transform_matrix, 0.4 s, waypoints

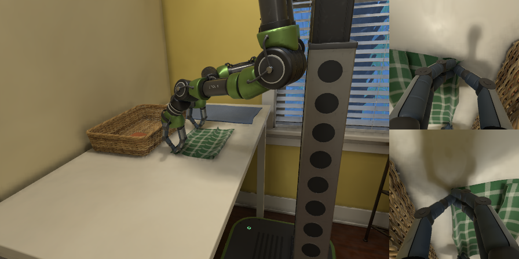R 392 -128 803, 1 0 -100, -100 0 -1, 0, tips 0 -6 145, 12 3 147, -12 4 147. L 387 129 803, 0 -1 -100, 100 0 0, 0, tips 0 8 145, 12 -5 146, -12 -5 147. Base. Camera -44 963 1220, 36 -87 -35, -93 -36 -7
right matrix: 0.002 -1.000 0.009 0.392 -1.000 -0.002 -0.001 -0.128 0.001 -0.009 -1.000 0.803; gripper: 0.000; thumb: 0.000 -0.006 0.145; index: 0.012 0.003 0.147; middle: -0.012 0.004 0.147
left matrix: -0.004 1.000 0.002 0.387 1.000 0.004 -0.009 0.129 -0.009 0.002 -1.000 0.803; gripper: 0.000; thumb: 0.000 0.008 0.145; index: 0.012 -0.005 0.146; middle: -0.012 -0.005 0.147
base: 0.000 0.000 0.000

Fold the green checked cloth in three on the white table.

right matrix: -0.003 -0.948 0.317 0.326 -1.000 0.001 -0.006 -0.129 0.006 -0.317 -0.948 0.837; thumb: 0.000 0.021 0.128; index: 0.012 -0.019 0.135; middle: -0.012 -0.020 0.134
left matrix: -0.011 0.951 0.308 0.323 1.000 0.011 0.002 0.130 -0.002 0.308 -0.951 0.837; thumb: 0.000 -0.019 0.128; index: 0.012 0.016 0.134; middle: -0.012 0.018 0.135
